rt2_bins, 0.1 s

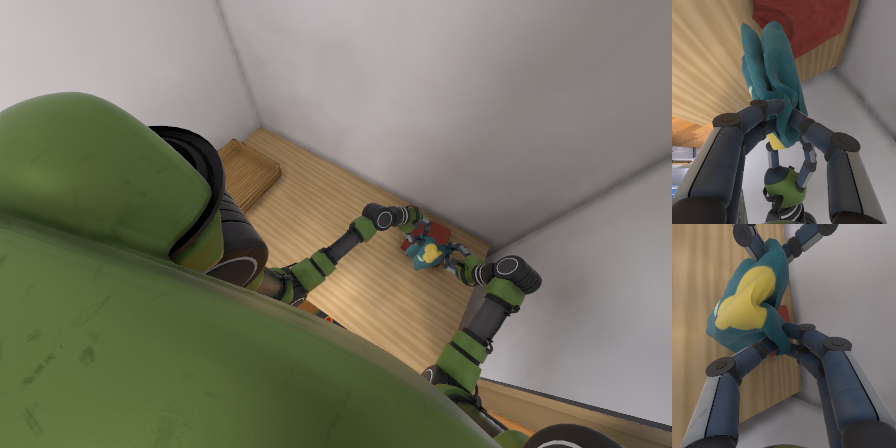R 534 -143 260, 59 53 -61, 73 -3 68, 0, tips 0 -12 143, 12 6 146, -12 3 146. L 529 -44 260, 16 -60 -78, 87 -29 39, 1, tips 0 11 144, 12 -7 146, -12 -8 146. Base. Camera 88 34 1006, 38 25 -89, 55 -84 0

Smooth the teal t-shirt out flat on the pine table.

0 128 128 128 128 128 128 255 128 128 128 128 128 128 128 128 128 128 128 128 128 128 128 255 128 128 128 128 128 128 128 128 128 128 128 128
